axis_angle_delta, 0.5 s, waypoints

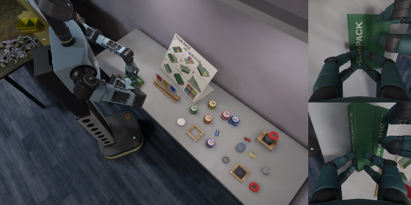R 286 45 29, 49 21 -85, 78 34 53, 20, tips 19 -18 131, 19 18 131, -19 18 131, -19 -19 131. L 313 133 49, 0 0 -100, -92 -40 0, 9, tips 18 14 129, 19 -11 129, -19 -10 128, -19 11 129. Base. Camera 252 -810 1233, 10 48 -87, 94 -33 -8

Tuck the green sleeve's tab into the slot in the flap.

right position: 0.0 -0.1 -0.2; rotation: -0.63 0.69 -0.35 0.3; gripper: 1.7; thumb: 0.0 0.0 0.0; index: 0.0 -0.3 -0.1; middle: 0.0 -0.3 0.0; ring: 0.0 0.0 0.0
left position: 0.1 0.0 0.5; rotation: -0.39 0.92 -0.04 2.1; gripper: 2.1; thumb: 0.0 0.4 0.2; index: 0.0 -0.8 0.2; middle: 0.0 -0.8 0.2; ring: 0.0 0.8 0.2
base: 0.0 0.0 0.0
